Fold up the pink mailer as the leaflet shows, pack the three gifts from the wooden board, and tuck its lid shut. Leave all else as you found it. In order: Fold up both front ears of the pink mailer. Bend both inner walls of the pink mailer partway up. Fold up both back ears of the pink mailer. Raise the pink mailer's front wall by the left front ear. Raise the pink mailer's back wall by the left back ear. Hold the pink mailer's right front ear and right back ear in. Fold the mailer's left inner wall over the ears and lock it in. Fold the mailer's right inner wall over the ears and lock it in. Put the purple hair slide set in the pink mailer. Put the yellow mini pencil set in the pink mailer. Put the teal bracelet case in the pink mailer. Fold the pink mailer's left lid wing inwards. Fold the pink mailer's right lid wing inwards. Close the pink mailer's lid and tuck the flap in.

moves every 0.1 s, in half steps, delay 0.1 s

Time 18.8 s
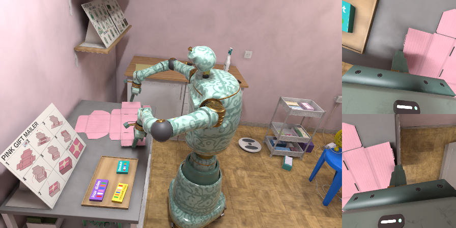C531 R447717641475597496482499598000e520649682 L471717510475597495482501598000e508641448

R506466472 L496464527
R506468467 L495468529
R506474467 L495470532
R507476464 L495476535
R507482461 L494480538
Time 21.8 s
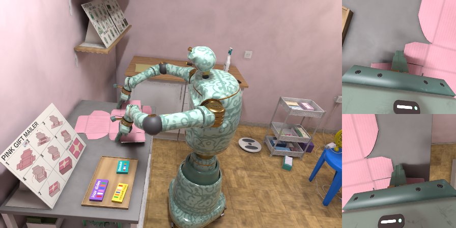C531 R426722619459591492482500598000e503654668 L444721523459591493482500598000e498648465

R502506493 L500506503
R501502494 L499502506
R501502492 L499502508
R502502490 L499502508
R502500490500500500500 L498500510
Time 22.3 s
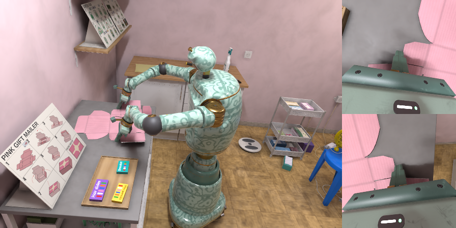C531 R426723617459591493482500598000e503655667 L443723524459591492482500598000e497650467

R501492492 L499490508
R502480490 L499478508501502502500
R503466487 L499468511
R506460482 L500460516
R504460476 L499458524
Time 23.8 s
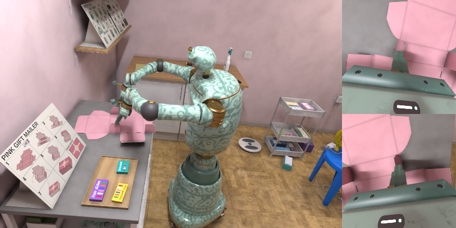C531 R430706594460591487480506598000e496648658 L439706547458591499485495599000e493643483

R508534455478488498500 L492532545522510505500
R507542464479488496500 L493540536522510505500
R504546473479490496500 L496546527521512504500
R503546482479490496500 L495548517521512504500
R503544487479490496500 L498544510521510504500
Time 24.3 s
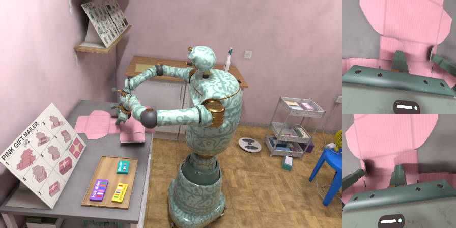C531 R432715585464588467472523593000e496655658 L437715556455588518494477597000e493652482

R501528494 L499528506515506503500
hold
R501502502
R501502502500500500500 L502502499
hold
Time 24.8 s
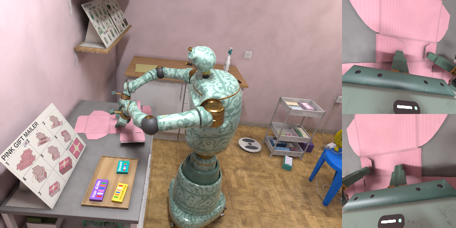C531 R432720584467585460469531590000e498660659 L437720557455585527498469595000e495658479

R501498502 L502496499
R506480501 L509474498499500496500
R507458499500498500500 L516446497498498491500e495456497
R512442498503486503500 L527434496497498490500e497446493
R517442499502472506500 L535436492497500490500e500450487
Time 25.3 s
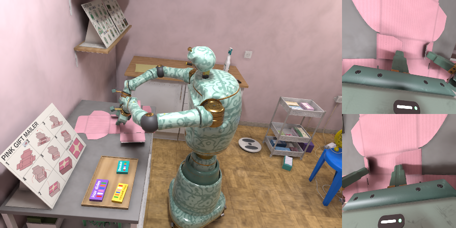C531 R433714584467585459468531590000e498658660 L439713556458587526496469595000e494654478

R523446500503464507500 L542444489498500491500
R529452497503462507500 L550450488498500491500
R536454494503460507500 L557458488498500488500
R542460492505460509540 L561462487498498488500
R547470485505462509540 L564468487497498490500
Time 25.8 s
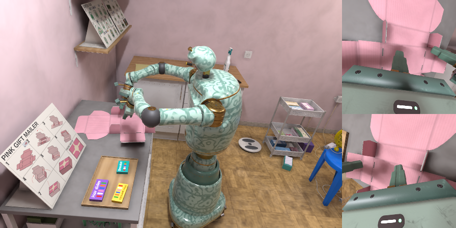C531 R441700583477584452435524573010e501653665 L453699553466591524493471596000e496641471

R549480478505462506540 L567474487497500490500
R549490471505460506540 L569480490498500488500
R546500465503460507537 L571484492498500488500
R543512461503462507500 L572490494497500490500
R540520460505462509500e485508481 L572494496497498490500
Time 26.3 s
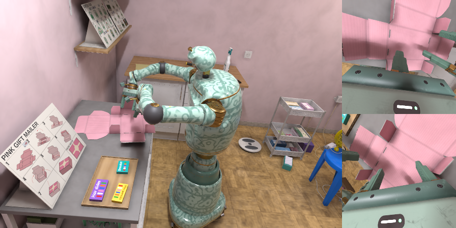C531 R452698576487585449415516549087e501652665 L469694551473593523490474596000e498635468

R534528460505460509500e483510475 L573498498498498488500
R527530460503460507500 L572504501498500488500
R524536463503462507500 L572508504498500488500
R521542465503462507500 L572516506497500490500
R516546469505462509500 L567522507497500490500
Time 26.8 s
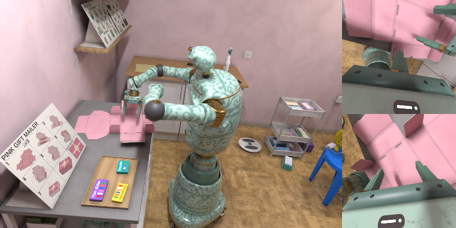C531 R460707566499586450402508517087e496656658 L487695551481596521487476596000e499631467

R513548474505462509500 L563530508498500488500
R511550481505462509500 L557540510498498488500
R508552488503464507500 L548550512497498490500
R505542496502478506500 L534558511497500490500
R502528499 L519562508500500490500
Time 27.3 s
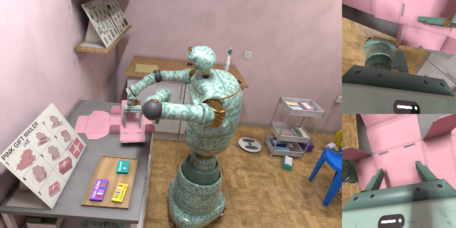C531 R462720561509588454402501482087e493665649 L502707553491598518484481597000e496635474

R500522500 L504566505500500490500
R500520500 L494564499498500491500
R500522500 L492542499
L494516499500498497500
hold
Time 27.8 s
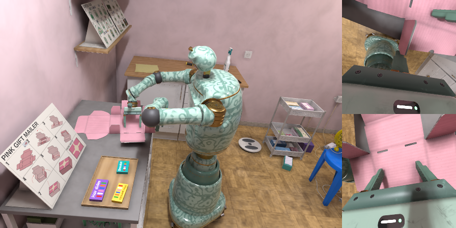C531 R462722561509588453402500482087e494666649 L502719554496598517483483597000e495645475

R500522500503500500500 L499498498500500500500
hold
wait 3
L496500501
hold
L496500501
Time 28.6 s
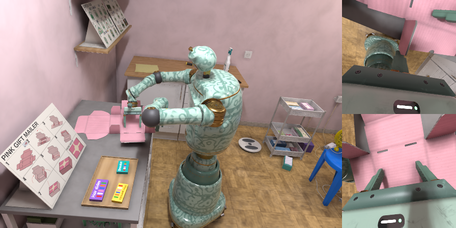C531 R462722561509588454402500482087e493666649 L502719554496598517482483597000e495645475

hold
hold
hold
L493496498
L488490494
L485480494
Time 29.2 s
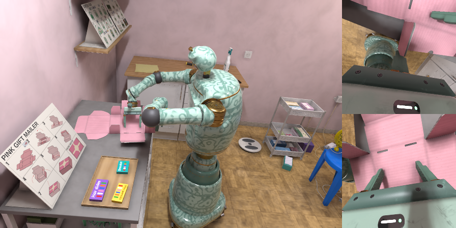C531 R462722561509588454402500482087e493666649 L502719554497598517482483597000e495645475

L481470495
L471462495
L462460492
L456464489
L448470490
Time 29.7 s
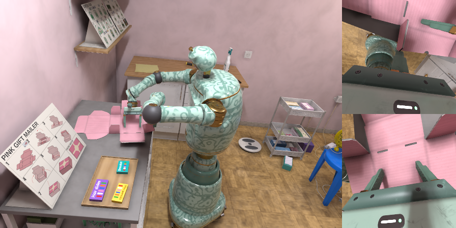C531 R462722561509588453402500482086e493666649 L497710553498598518482482597000e495639473

L444476488
L443484487
L444492488
L446498490
L448504490
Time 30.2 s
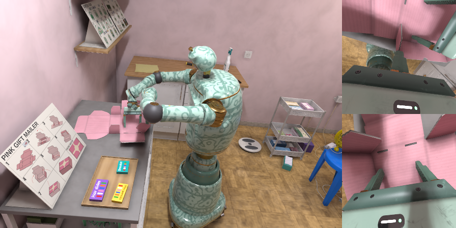C531 R462722561509588453402500482086e493666649 L485704551497598517482482597000e497636470

L450508489e499520496
L453514489
L458516490
L472512494
hold
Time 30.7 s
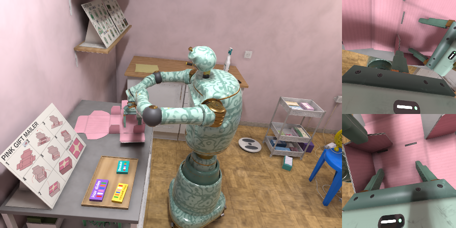C531 R462722561509588453402500482086e493666649 L474706548497598517482482597000e496640470

hold
hold
L528494506
L550480508
L529456505500502503500
L482434497499502506500
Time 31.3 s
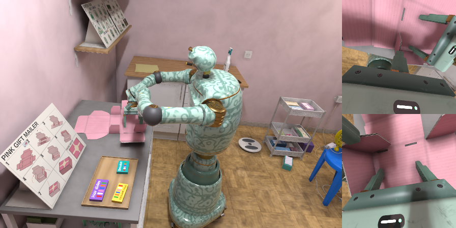C531 R462722561509588453402500482086e493666649 L479704549496598517482482597000e496638470

L443432490498500507500
L419448486498500507500
L405468484498500507500
L400482481499500508500
L398494482498500510500
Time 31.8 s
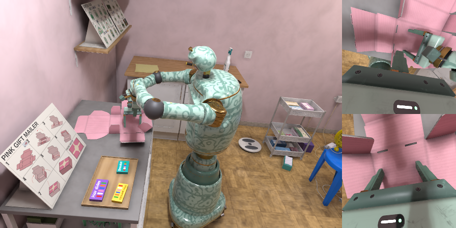C531 R462722561509588453402500482086e493666649 L464690547490598516484483597000e497631471

L398502482498500510500
L398512482498500510500
L400526481498500510500
L407542483499500508500
L416558485501498507500
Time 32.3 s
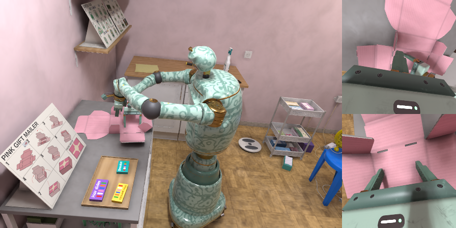C531 R462722561509588454402500482086e493666649 L438691542484598514486483598000e494637479

L434576489499498506500
L454592491
L475602494
L493598498
L505560503
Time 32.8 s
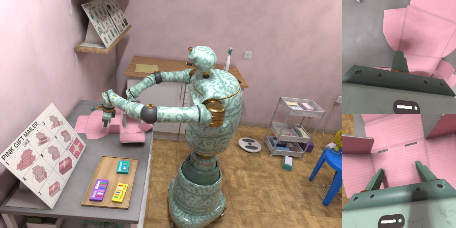C531 R462722561509588453402500482086e493666649 L424711539481597514486483597000e492651489

L511518504500500503500
L515484503498500504500
L518470503499500506500
L522462505499500506500
L528460506499500506500
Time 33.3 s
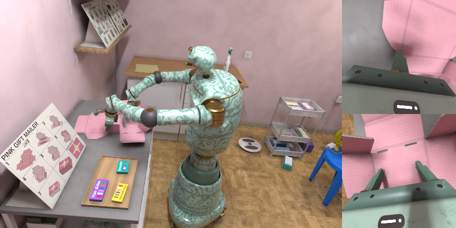C531 R462722561509588453402500482086e493666649 L427714540477596514486483598000e493651483

L535462508498500507500e503464469
L543470509499502506500e505466468
L548476512499502506500
L552484510499502506500
L553494511499500506500
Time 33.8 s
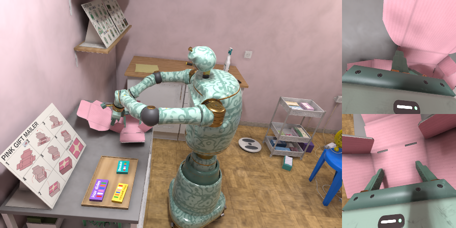C531 R462722561509588453402500482086e493666649 L435705541470594512487483598000e494644476

L552502510498500504500
L550510511498500504500
L549514510498500504500
L546520509498502504500
L540524509498502504500
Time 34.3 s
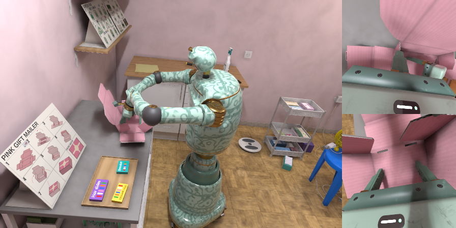C531 R462722561509588453402500482086e493666649 L448703544463592512488483598000e496640471

L525518506
hold
hold
L497506500
R504518502
R505492509508500501500 L497510500500500500500
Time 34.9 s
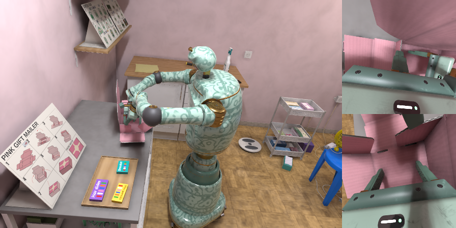C531 R462722561509588453402500482086e493666649 L454706545461591511490483598000e496640471

R507462518517500502500 L497514500
R505436529519500505500 L496514498
R506432539519500505524 L496514498497498500500
R507442551520500502500
R508450561520500502500
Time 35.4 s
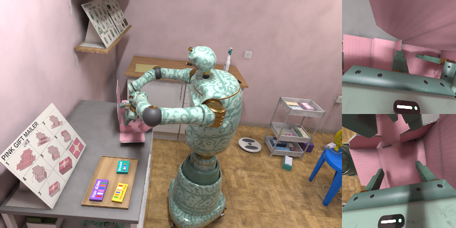C531 R464711566506593465402500482088e492657651 L454706545460591512489483598000e496641471

R507460566520500502500
R506468572520500502500
R507476576520500502500
R507484579520500502500
R507496579520502502500
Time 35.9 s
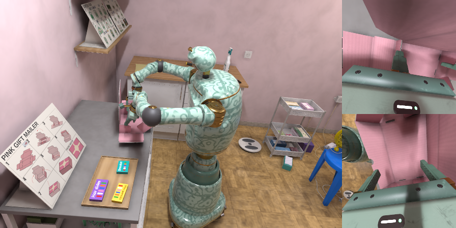C531 R466701586503598482402500482110e497646661 L454707545460591511489483598000e496641471

R506506577521502504500
R504522572521500504500
R499532562520500502500
R486520537
R472500510
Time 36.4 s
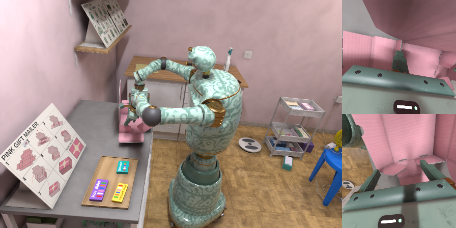C531 R466706604500600499402500482110e502645667 L454707545460591511489484598000e496641471

R458492493503500500500
R450494489
R450502492
R455508492498500501478e484500477
R471514495
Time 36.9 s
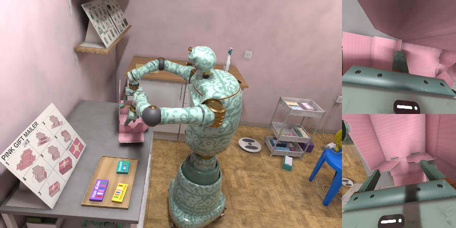C531 R456704603501600501402501482110e498645661 L454707545460591511489484598000e496641471

R483518498500500503460
R493518501
R497518500500500503492
R500518500
R503518500 L497504500
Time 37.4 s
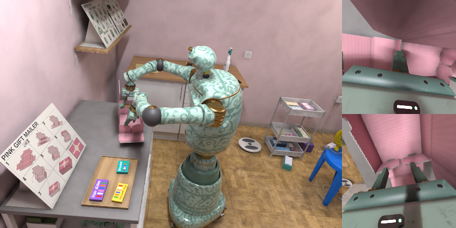C531 R452706602501600500402501482060e496645659 L454707545460591511489484598000e496641471

L500486500
L502468493499500498522
L513458462498500491500
L525464423496500483500
L533478401494498477500
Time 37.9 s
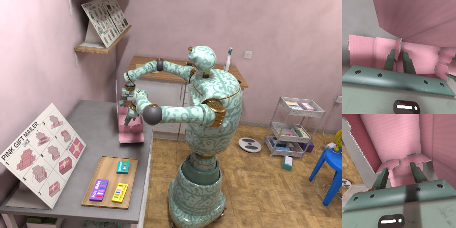C531 R452706602500600500402500482060e496646659 L455702542462592510489485598022e497637468

L538494397494498477500
L541510398494498477500
L542526399493498475500
L540546409493498475500
L535566423493498475500
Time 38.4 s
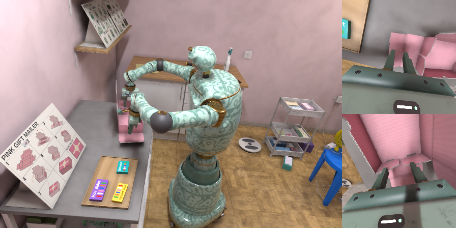C531 R452706602500600500402500482060e496646659 L465701516481598505485492598022e508635449

L525588452493498475500
L514594479492498478500
L506564495
L502524499499500496500
hold
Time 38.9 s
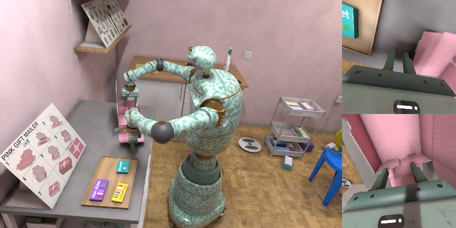C531 R452706602500600500402500482060e496646659 L470720505500600500483500598022e509645446

hold
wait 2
L501498502
hold
L501500502
hold
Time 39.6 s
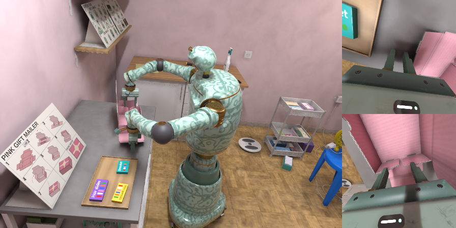C531 R452706602500600500402500482060e496646659 L471720505500600500483499599022e509645446

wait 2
L496504511500496500500
L493504523501492502500
L493494529513494503500
L492480532525498506500
L490482539531500506500
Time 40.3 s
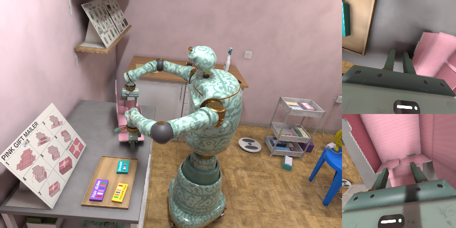C531 R452706602500600500402500482060e496646659 L469719510498600509479491597022e509646446

L489486544533500506500
L488496556533500506500
L486500560528500506508
L489486547517500505500
L493468529507500502517
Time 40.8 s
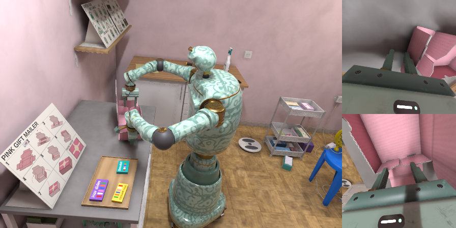C531 R452706602500600500402500482060e496646659 L467718521493594532480467592029e510651445

L496460524
L496460527500500500513
L494462531497500500500
L493466536
L490468549494500499500
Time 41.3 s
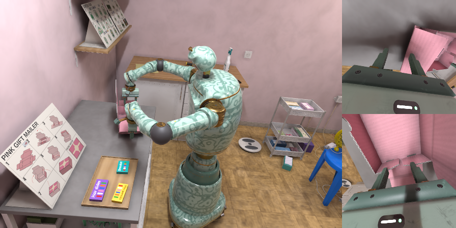C531 R452706602500600500402500482060e496646659 L465708528493594533480466592056e508647448

L488472561494500499494
L484484572494500502500
L481498575493500508494
L480514568494500512500
L484524554497500515500
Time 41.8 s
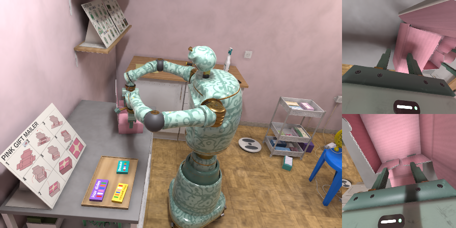C531 R452706602500600500402500482060e496646659 L461704544490596528481471594044e499642463

L491520530499500511500
L497510513
hold
hold
R504514499500496500500 L496512498486498508500
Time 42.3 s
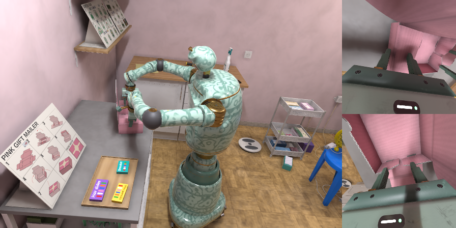C531 R452706602500600500402500482060e496646659 L460706550484595527483470594044e496643469

R504512499500494500500 L492520496474496518497
R504510499500494500500 L490522498468494524500
L491520495469494525497
L492520491470492527500
R503512500 L493520488472490525500e493476555
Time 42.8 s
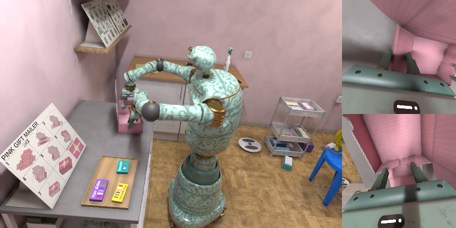C531 R452706601500600500402500479060e496646658 L458711549466594505482489598038e494639478

R503516500 L493518482472490525500
R504520499 L494516477472490525500
L497516474472488525500
R504520499 L497514474475488523500
L497514474481490515500
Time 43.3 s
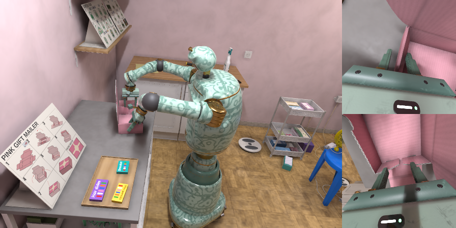C531 R452706601500600500402500479060e496646658 L457715544445580477473509596039e493634494

L497516474488492504500
L498518478493494498500
L497520484
L500522487
L500524487
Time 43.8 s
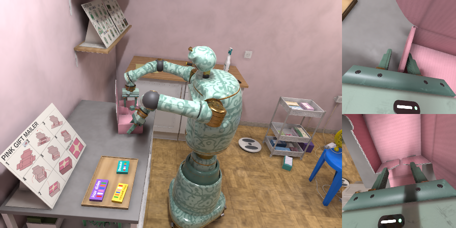C531 R452706601500600500402500479060e496646658 L457717541443577472470512594039e493635496

L501524489
L501526489
L500528490
L498526491
L498524491
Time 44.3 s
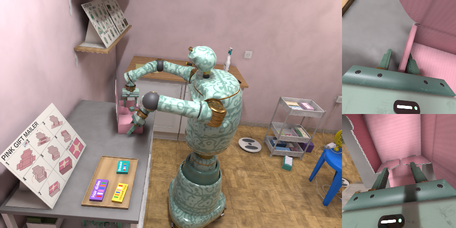C531 R452706601500600500402500479060e495646658 L457719541444578472469512594039e493636496

hold
hold
hold
R503496500502502499500
R503476503502506499500
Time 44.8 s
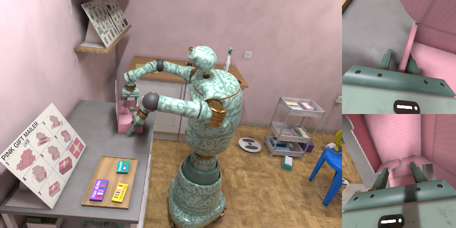C531 R452706601500600500402500479060e495646658 L457719541445579472469512594039e493636496

R497466515498518501500
R491470530498530501500
R488480543500538500500
R486486547500540500462
R485490548500540500500
